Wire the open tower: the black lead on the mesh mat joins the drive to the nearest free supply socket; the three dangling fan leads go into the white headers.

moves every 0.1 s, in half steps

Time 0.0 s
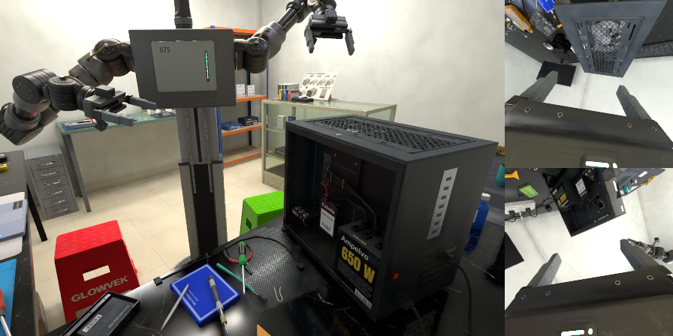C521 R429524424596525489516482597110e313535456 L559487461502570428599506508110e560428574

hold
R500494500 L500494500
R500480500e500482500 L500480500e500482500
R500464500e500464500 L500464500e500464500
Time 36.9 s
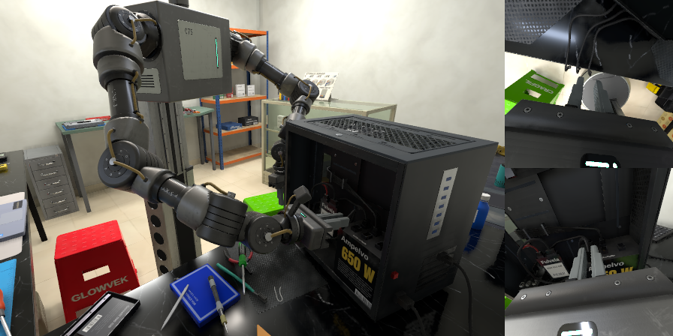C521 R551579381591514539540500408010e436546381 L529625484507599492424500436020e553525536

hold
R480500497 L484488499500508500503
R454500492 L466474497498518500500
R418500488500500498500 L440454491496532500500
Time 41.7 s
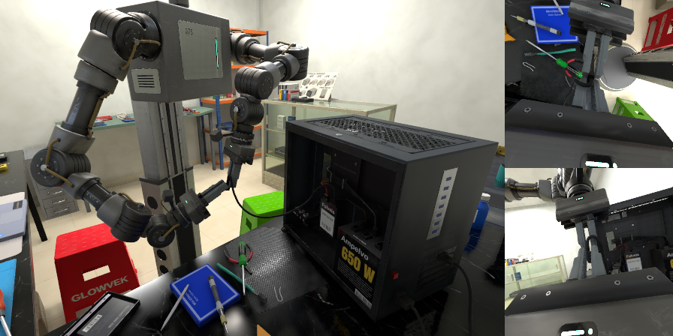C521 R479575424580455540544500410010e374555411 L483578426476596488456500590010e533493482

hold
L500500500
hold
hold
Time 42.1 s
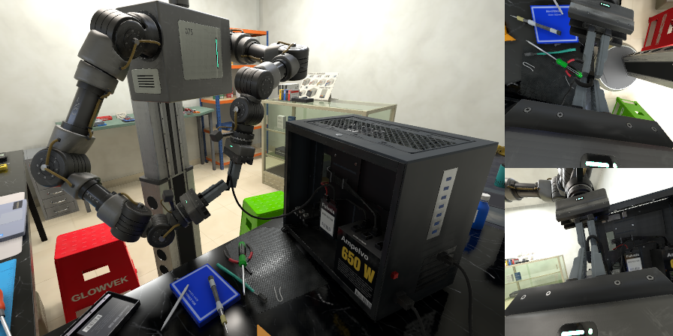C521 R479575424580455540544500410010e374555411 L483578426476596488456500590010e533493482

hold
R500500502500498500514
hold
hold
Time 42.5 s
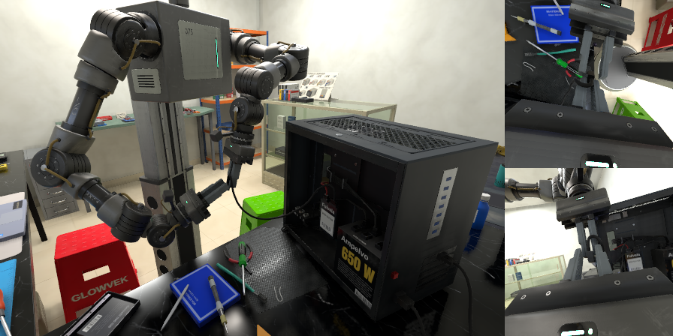C521 R479575424580455540545500411024e374555411 L483578426476596488456500590010e533493482

hold
hold
R496500498
R490500496498500504497
R488500495491500518500
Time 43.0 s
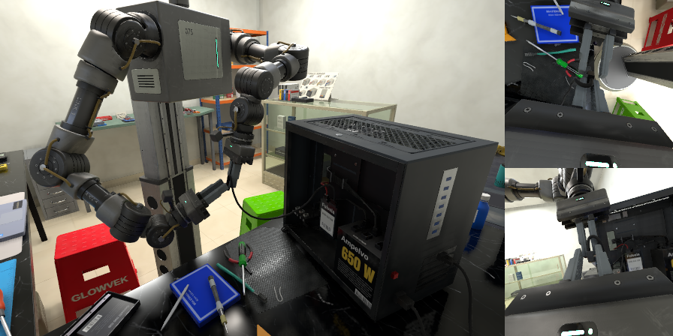C521 R478575424580456541545500411024e373555410 L483578426476596488456500590010e533493482

R492498496480500535500
R498498498476500549500
R500500500474502553500
R500502502472502553500
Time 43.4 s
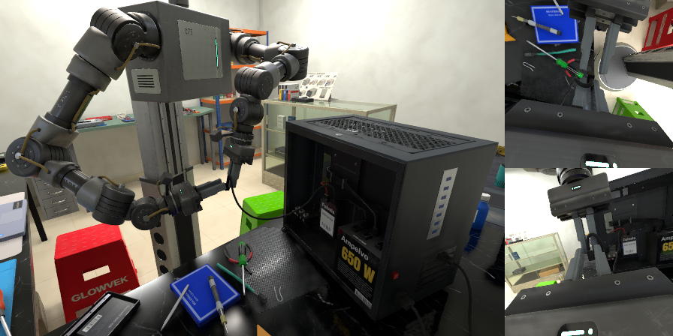C521 R477575423589489545545500411021e362547408 L482578426476596488456500590010e533493482

R500502500472500553500
R500500498478500547500
R500500498483500533500
R498500500489500520500
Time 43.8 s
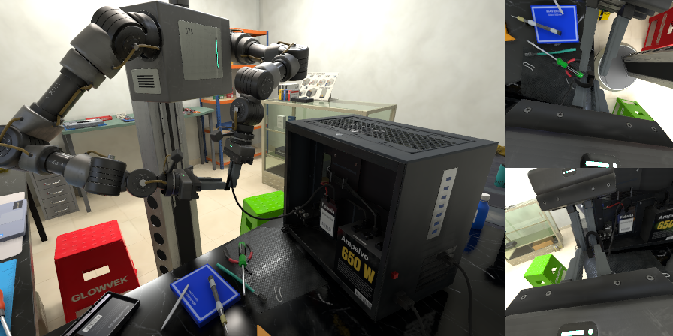C521 R477575423587525544545500411021e357540401 L483578426476596488456500590010e533493482

hold
hold
hold
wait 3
R502500500
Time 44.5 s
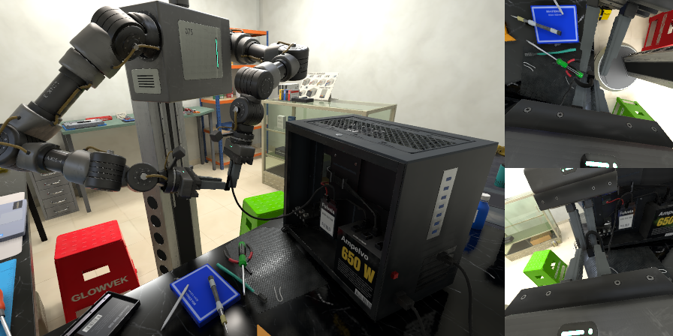C521 R477575423586528543545500411021e357539400 L483578426476596488456500590010e533493482

R502500502
hold
hold
hold
R502500502500500502500
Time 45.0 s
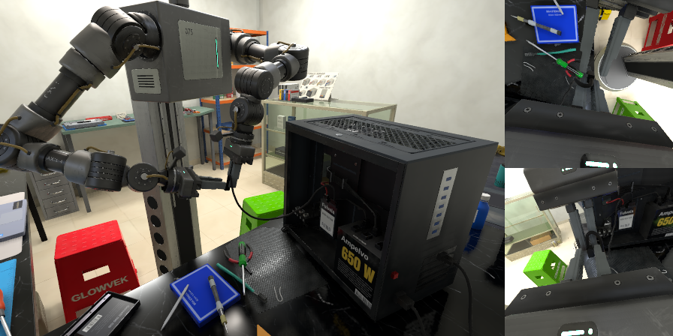C521 R477575423586528543545500411021e357539400 L483578426476596488456500590010e533493482

R506502502498500504500
R512502505496500508500
R514502507495500512500
R512502507496500510500
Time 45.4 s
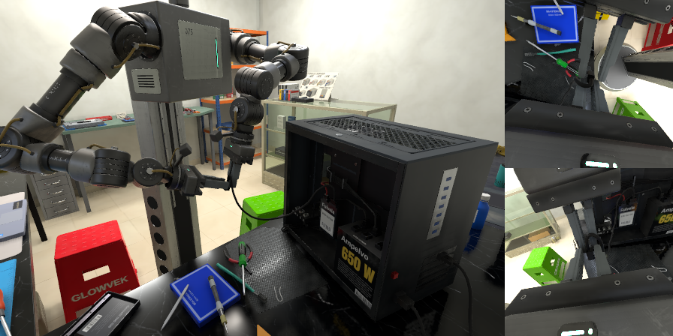C521 R480575424584535542545500411021e360540399 L483578426476596488456500590010e533493482

R508502504496500506500
R504500502
hold
hold
R500500502500500502479
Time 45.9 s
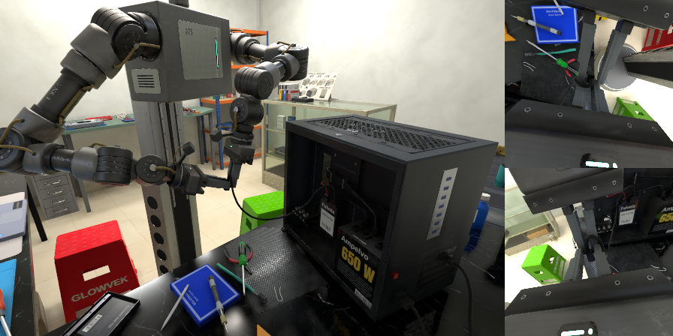C521 R480575425583537542545500411021e361541398 L483578426476596488456500590010e533493482

hold
R500500500500500500500
hold
hold
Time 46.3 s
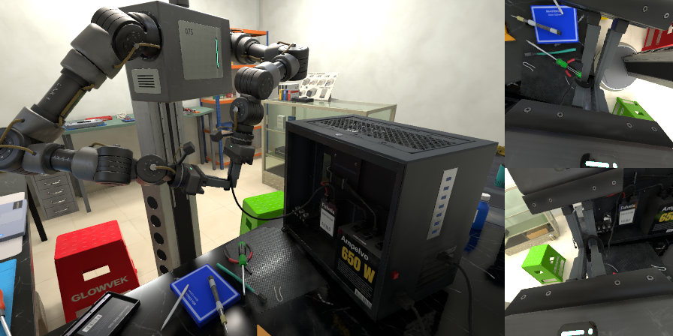C521 R480575425583537542545500411010e361541398 L483578426476596488456500590010e533493482

hold
L502500500500500500510
hold
hold
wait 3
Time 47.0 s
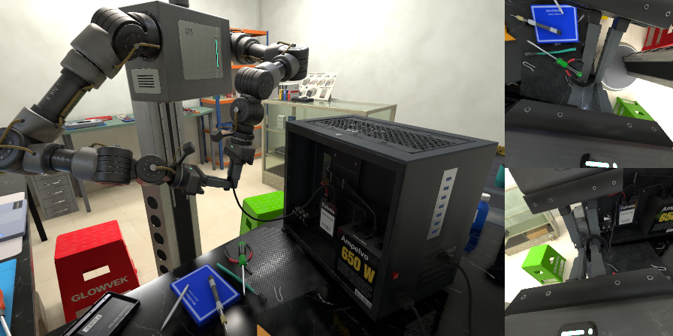C521 R480575425583537542545500411010e361541398 L483578426476596488456500590019e533493482

L500490502
L504476502
L507456512500496500500
L507436526500488500500
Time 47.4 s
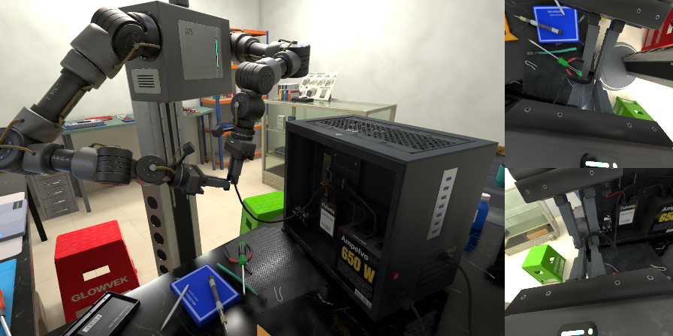C521 R480575425583537542545500411010e361541398 L483575426476596488455500589020e535490483

R508500494500500500500 L498444550500472500500
R521500483500500498500 L479476575500454502500
R542502462502502494500 L471508579496438506500e534538542
R563504439504502492500 L477524559489432514500e530554547
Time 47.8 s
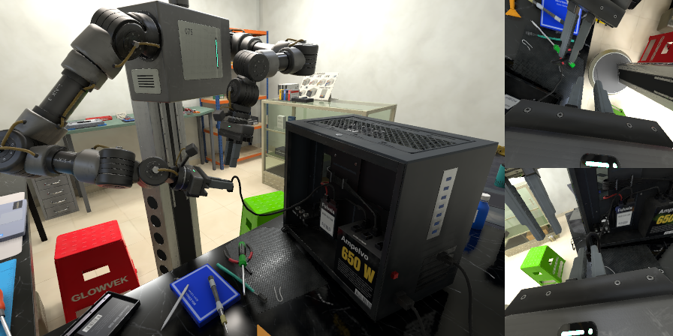C521 R484576421584535542545500411010e365542396 L481567440480596480430500572020e542491490

R577504421504502490500 L497538528483428521500
R584504416504502490500 L516552501477422531500
R586506420504504490500 L536568500475418529500
R587504424504504490500 L553582522479418521500
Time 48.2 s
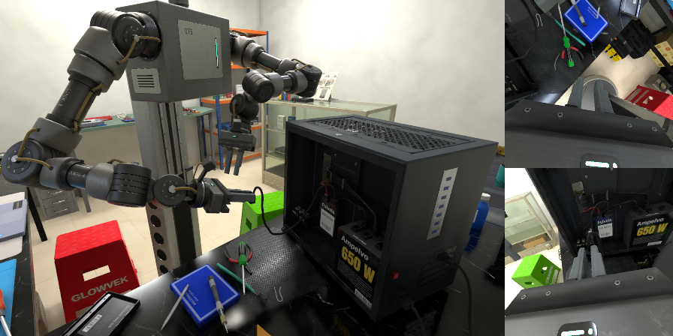C521 R501577404587527542543500410010e380547389 L483577442481587455404492525020e548511507

R589504430504502490500 L558588553489424512500
R593504436504502490500 L557586575500436504500e497580604
R597506440504504492500 L554584584508446500500e492554584
R603506444502504492500 L554582590514450497500
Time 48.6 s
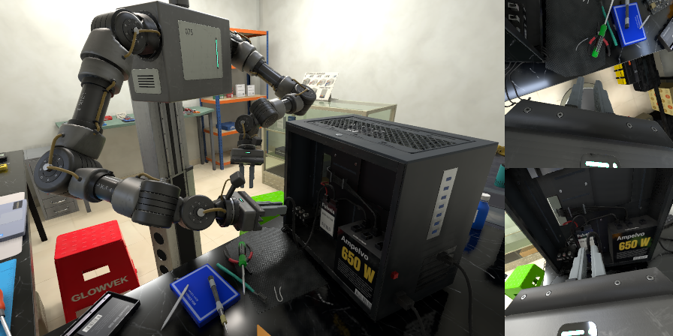C521 R520578391589519541542500409010e401550384 L495595456501586449403488478020e548529529

R606506451502502492500 L554580594518454495500
R608506459502502492500 L552578598518456495500e485536561
R600504466502504494500 L556576595520458497500e490528556
R583502478502504496500 L564574585524462501500e494518548
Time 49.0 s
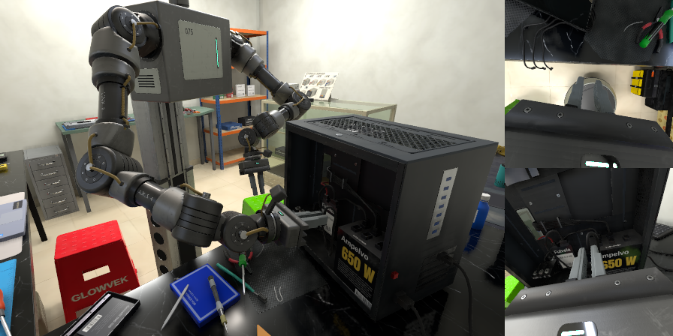C521 R540579383590513541541499409010e426548381 L504609473516591461413494450020e546537542

R559502489 L579568564528472507500e505500528
R534502497 L595556532533486517500e520478501
R516502503 L592540510531494521500e523470479
R506502502 L568524501523498519500e517474473
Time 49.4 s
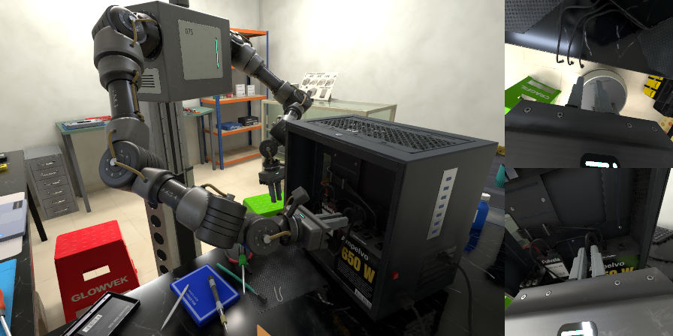C521 R551579381591512540540500408010e436546382 L524623484512598486424500436020e548534544

L538512500514500511500
L516504499506500504500
L504500500
hold
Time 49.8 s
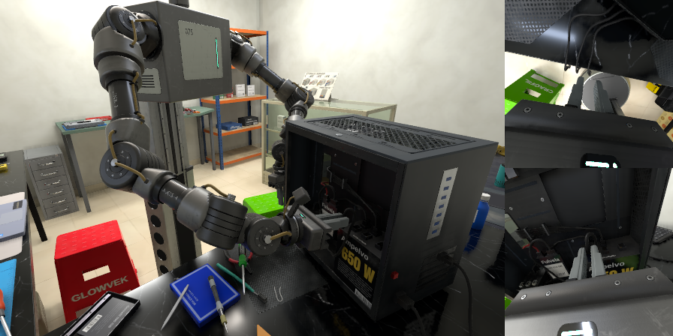C521 R551579381591512540540500408010e436546382 L529625484506599492424500436020e550532542

hold
hold
hold
hold
R498498500
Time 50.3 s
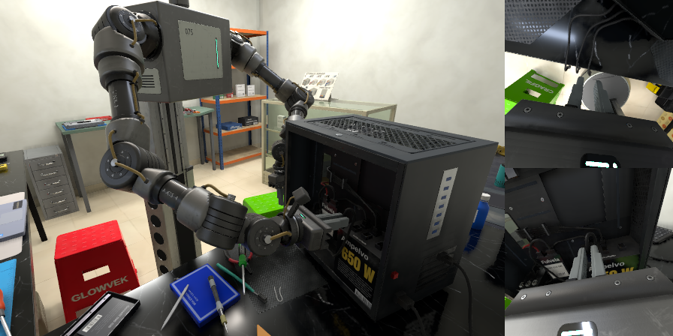C521 R551580381591512540540500408010e436546382 L529625484507599492424500436020e550532542

hold
hold
hold
R508500498 L500506500
R516500499498500500500 L502514500
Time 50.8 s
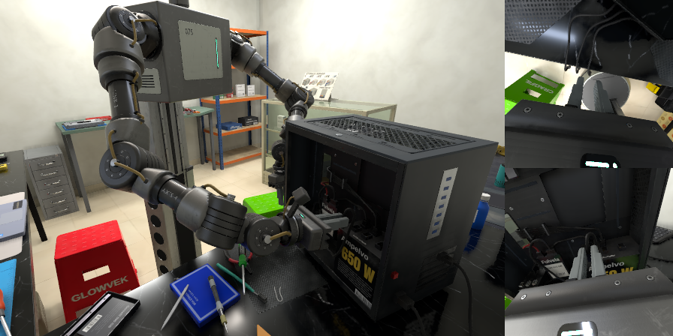C521 R552579381591512540540500408010e436546382 L529625484507599492424500436020e549532542

R530500501494500502500 L502524500
R540502504488500505500 L502530498
R536502510480500507500 L502534500
R523502515472500509500 L500532500
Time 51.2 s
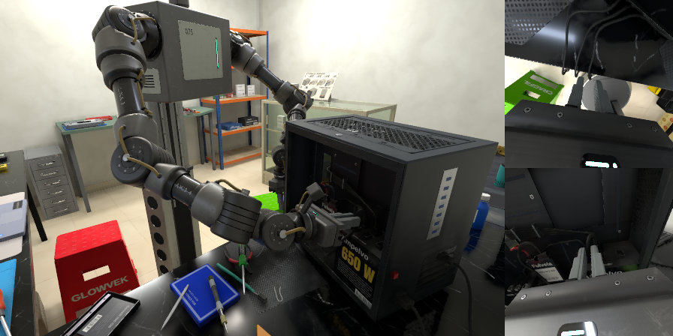C521 R558580382590518539540493409010e442544381 L529631484507599492424500436020e547535541

R513502519470500511500 L500526500
R509502518472502511500 L500518498
R507506516482502507500 L500510500
R507508512492500504500
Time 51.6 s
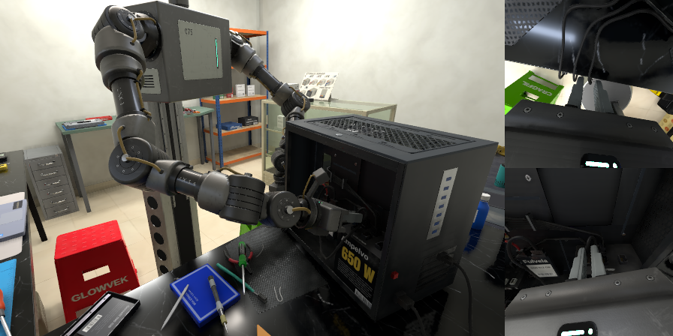C521 R561581385589531533541479411010e441545382 L529635484507599492423500436020e546537541

R506508506
R504506502
R500506500
R500506500
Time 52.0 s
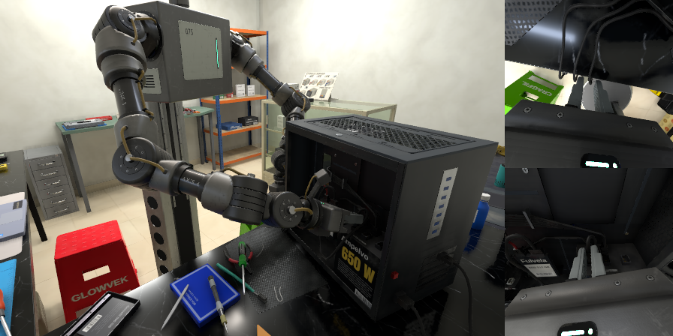C521 R562582386589532533541478411010e442545382 L530635484507599492424500436020e546537541

R500504504
R502502510
R504500510
R504500508502500498500
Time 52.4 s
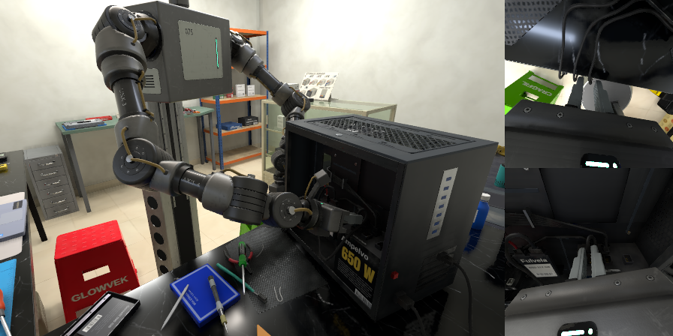C521 R562583387589532533541478411010e442545383 L529635484507599492424500436020e546537541

R502500504514500495500
R502502500526500491500
R500502498534498489500
R500504496534498489500
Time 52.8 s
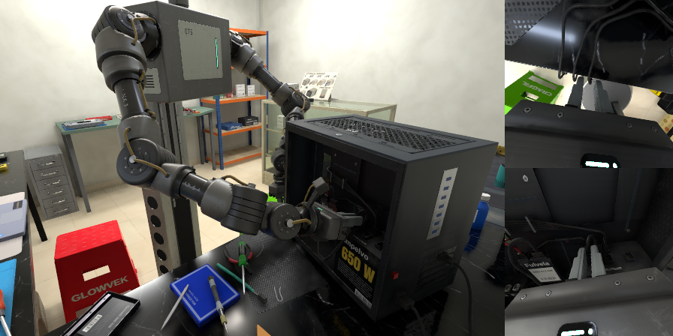C521 R561583386590521537540490409010e444545384 L529635484507599492424500436020e546537541

R500504496524500493500
R500504496514500497500
R500504498
hold
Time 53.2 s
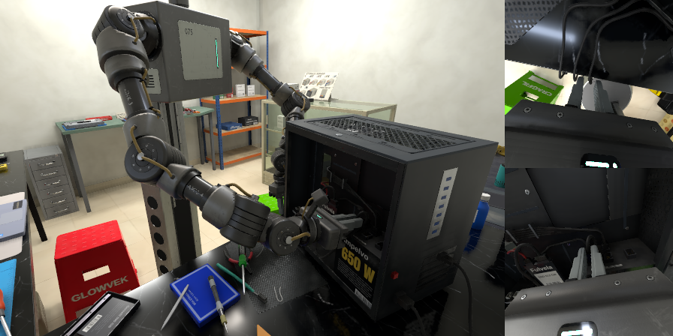C521 R561583385591513540540500408010e448544385 L529635484507599492424500436020e546537541

hold
R502510500
R502518500
R502522500
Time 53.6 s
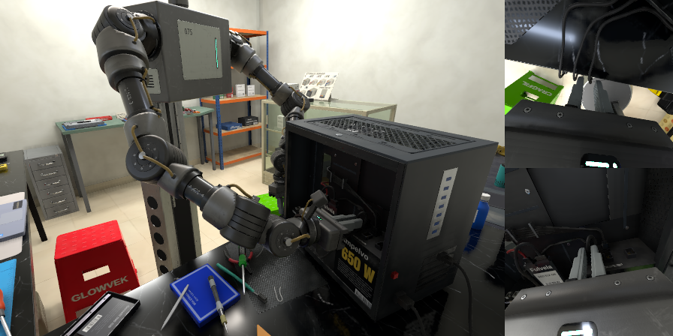C521 R561583385591512540540499408010e448544385 L529635484507599492424500436020e546537541

R502526500
R502530500
R502532500
hold
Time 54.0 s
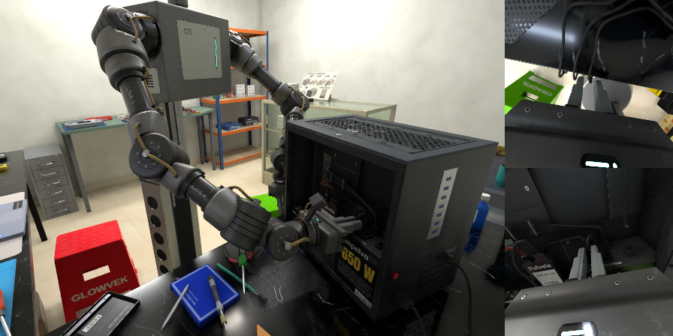C521 R561585385591510540540499408010e450543385 L529635484507599492424500436020e546537541

hold
hold
hold
hold
R502518500500500506500 L504502498500500500480
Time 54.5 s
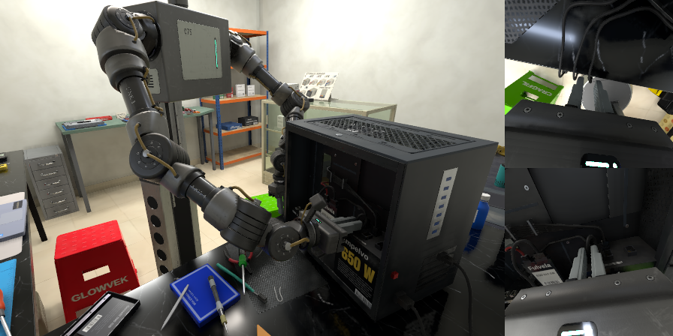C521 R561585385591510540540499408010e450543385 L529635484507599492424500436020e546537541

R500510500500500502500
R500506500
R500502500500500500500
R500500500
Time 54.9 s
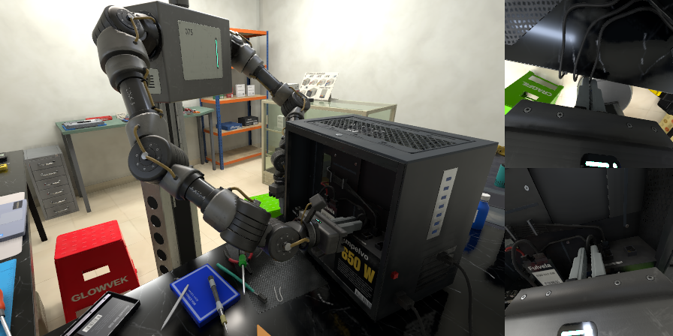C521 R561585385591510540540499408010e449544385 L529635484507599492424500436002e546537541

R500498500500500500511
hold
hold
hold
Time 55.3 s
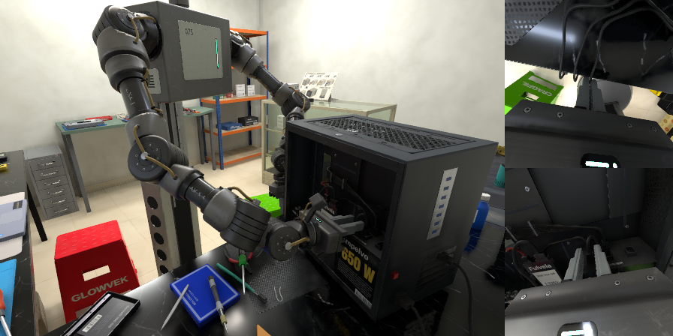C521 R561584385591510540540499408021e449544385 L530635484507599492424500436002e546537541

R496500498 L500498500
R482500491 L498492500500504500500
R461498482 L498484502500506500500
R425494473 L496472504500510500500
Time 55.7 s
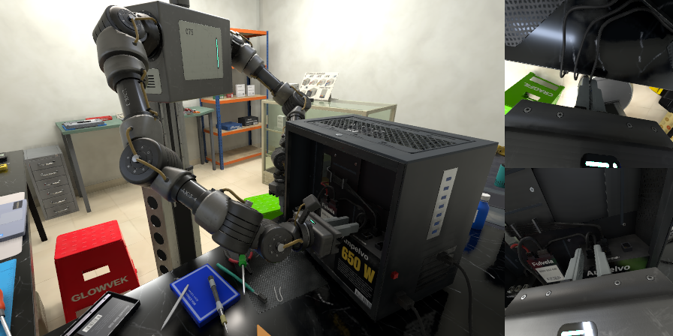C521 R558584384591510540540499408021e445545384 L529634484507599492422500437002e546536542

R395490471500498500493 L494462506500514500500e518476501
R374494489500494500500 L492456506500516500500
R369500516498492500500 L494454508500516500500
R383512561498488502500 L494456510498516504500
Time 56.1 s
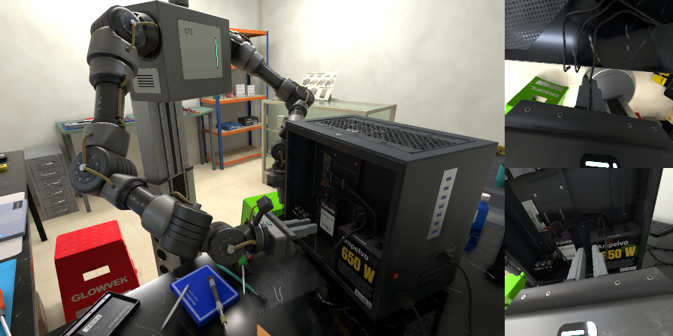C521 R530584383590512543543498410014e420549381 L528624485506599490415500447002e550531543

R406520596498486504500 L493458512496518506500
R429526621498486504500 L491464514496520510500
R444528630496486504500 L493470512494520510500
R452530634498486504500 L491474512491520512500
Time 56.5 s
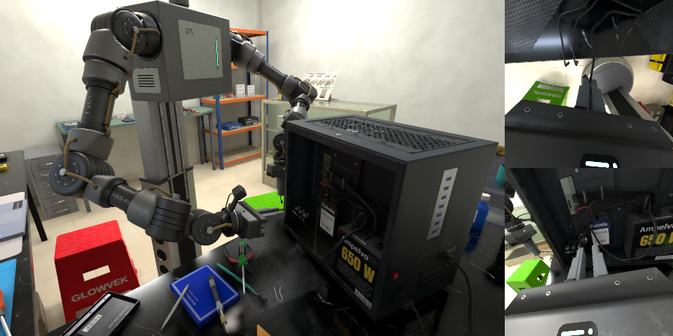C521 R516589407584516551552498415014e402553389 L526616488498599486409492460002e554527548

R454530632498486504500 L491478512491518514500
R454530632498486504500 L493480514491516514500
R454530634496486504500 L493482514489516514500
R460530634496486506500 L491484514489518514500
